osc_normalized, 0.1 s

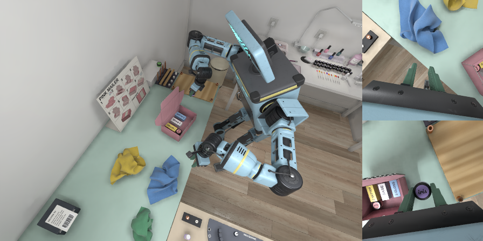R 402 -146 147, 18 -18 -97, -69 -72 1, 40. L 509 343 157, 27 -1 -96, -3 -100 0, 30. Base. Camera 701 658 1037, -16 -54 -82, -98 18 8

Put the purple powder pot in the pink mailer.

[0.063, 0.153, -0.023, 0.003, 0.000, -0.010, 0.35, 0.000, 0.000, 0.000, 0.000, 0.000, 0.000, 0.45, 0.000, 0.000, 0.000]
